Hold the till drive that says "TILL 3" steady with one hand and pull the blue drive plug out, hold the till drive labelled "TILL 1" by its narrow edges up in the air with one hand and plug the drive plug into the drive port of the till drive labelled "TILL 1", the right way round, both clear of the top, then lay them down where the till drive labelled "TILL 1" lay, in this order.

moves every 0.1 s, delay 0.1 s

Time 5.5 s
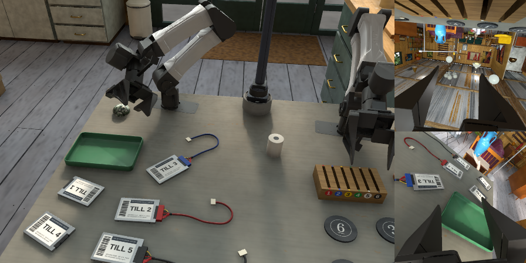C538 R456641454497539408428436475075 L601640395470522407593484466075

hold
R500500496503497501500 L491501502502502501500
R499500491508493501500 L476501505505504501500
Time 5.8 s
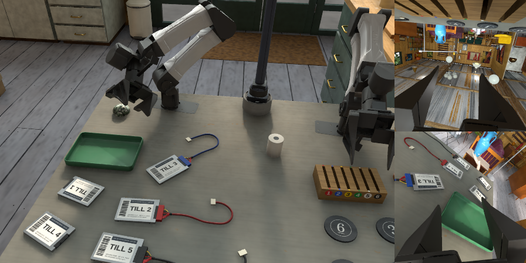C538 R456641453498540408428436474075 L600641395469522408592484465075

R499499484513487503500 L458501509509507502500
R499499479517482504500 L444500514513509502500
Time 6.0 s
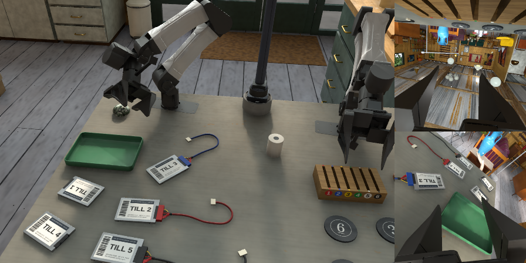C538 R455641450504546411431437464075 L593640396465526410591487461075

R500500476520478505500 L436499517514510501500
R501501475520477506500 L435498519514510500500
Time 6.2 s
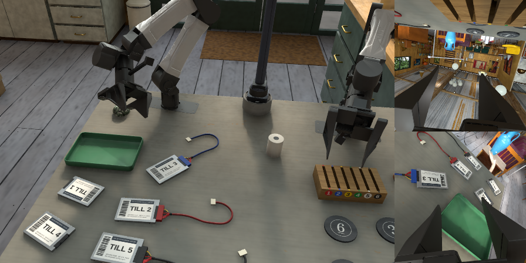C538 R455641445513557419439440448075 L580640399458534416588493453075

R504501476519476507500 L435499519514509499500
R505501476519475507500 L435500520514509498500
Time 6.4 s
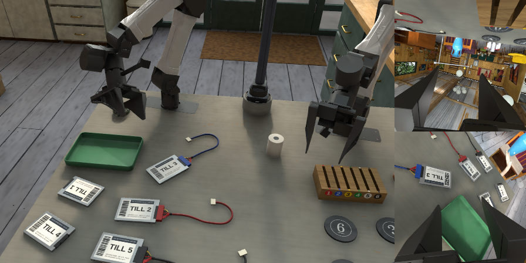C538 R455640440522567429451445433075 L568639402453541422585497447075

R507502477518474507500 L434501521513509496500
R508503477517473508500 L433502522512509495500
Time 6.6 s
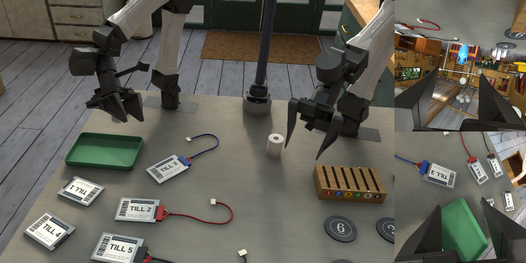C538 R456641436529576441465452420075 L555639406449548429581500442075

R510504478516473508500 L433502524510508495500
R511503480516473508500 L435502526510508494500
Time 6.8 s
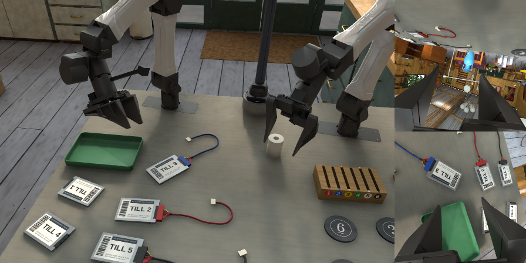C538 R457641432533581452478457413075 L546639409447553434579502438075

R513504482515473507500 L437505527509508493500
R514505483514473507500 L438509527508507493500
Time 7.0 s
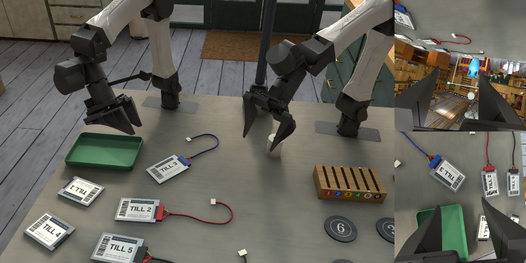C538 R459641428536587466495465406075 L533639414445558440575503434075

R515510484514473507500 L440515527507507492500
R515517486514472507500 L443522527506507492500
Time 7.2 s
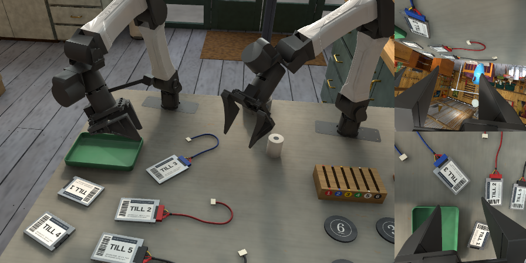C538 R462642425537591480513473404075 L521641419445563446572503430075

R516526488513472507500 L446531526505507492500
R517534489512472507500 L449538525504506493500
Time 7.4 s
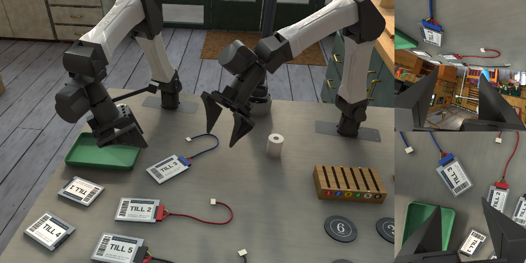C538 R466647421534594498536485408075 L508647425445569453567502426075

R516536491511474506500 L456540523503505494500
R513534493510478505500 L465537520502504494500
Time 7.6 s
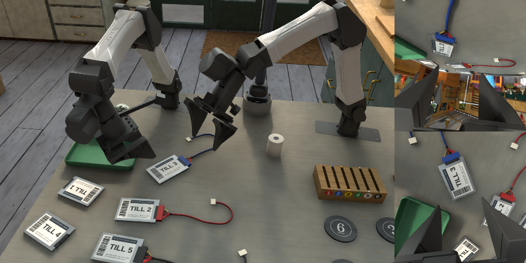C538 R468653419530595507548491413075 L500652429446571455565502424075

R508524495507485504500 L478527514
R504513498504492502500 L490515507
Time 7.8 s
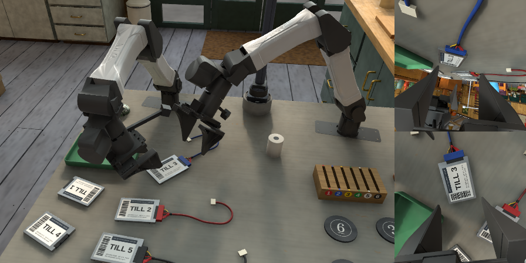C538 R471660418525595517560499420075 L493659433447574458563500422075

L498506503500500499500
hold
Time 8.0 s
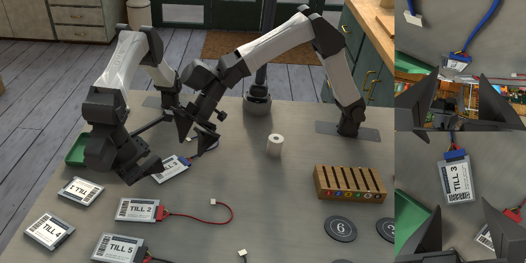C538 R471660418524595519562500422075 L493660433447574458562500422075

L500502499500500500483
R500507503500500501500 L496504497499502499500
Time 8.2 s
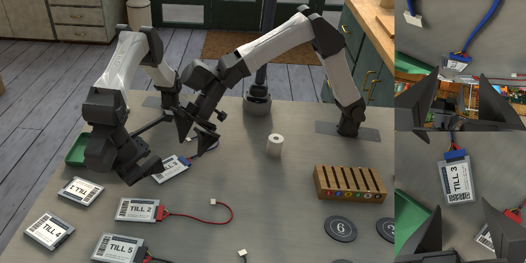C538 R471660418524595519562500422075 L493661433447574458562500422062

R502516505500501503500 L489509494497505499500
R502520505500502503500 L488512493497506500500
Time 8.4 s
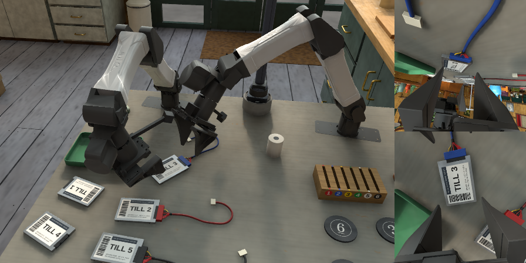C538 R472663419523595519562501422075 L491662433447574458560498420058

R502518503 L491513495
R501512501 L495510497
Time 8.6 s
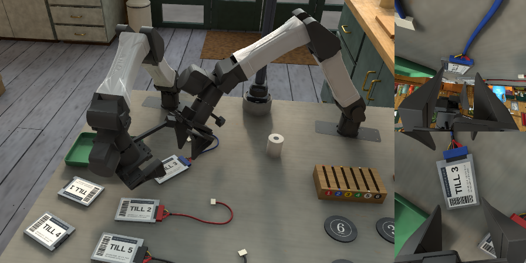C538 R472666419523595519561501421075 L490664432446573459558497419058

R500506500 L497507499
hold
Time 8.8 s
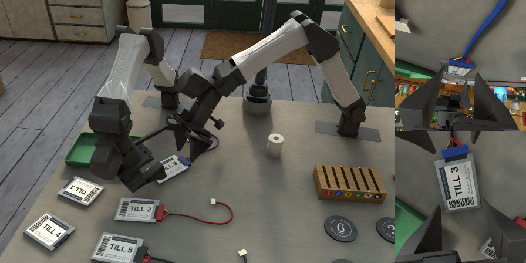C538 R472668419523596519561501421075 L489666431446573459558497419058

hold
hold
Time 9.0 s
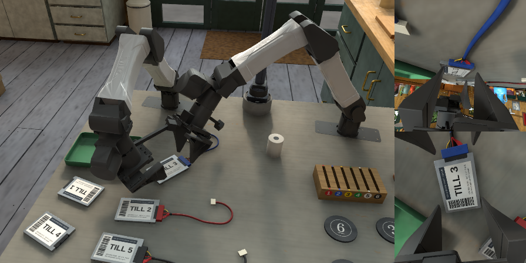C538 R472668419523596519561501421075 L489666431446573459558497419058

R500502499499501502500
R500504498
hold
